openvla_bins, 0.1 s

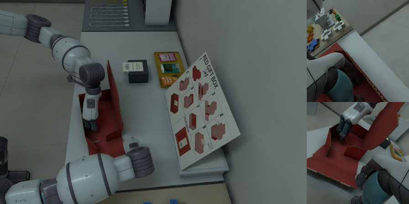R -100 249 986, -8 63 77, -16 -77 62, 26, tips 21 35 153, 30 81 155, 6 81 155. L -293 86 1094, -10 47 88, -7 -88 46, 32, tips 21 -32 154, 30 -86 155, 6 -84 154. Base. Camera 953, 8 -63 -77

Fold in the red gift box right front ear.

122 132 124 128 128 128 55 128 128 128 128 128 128 128 128 128 128 128 128 128 128 128 74 128 128 128 128 129 128 128 128 128 128 128 128
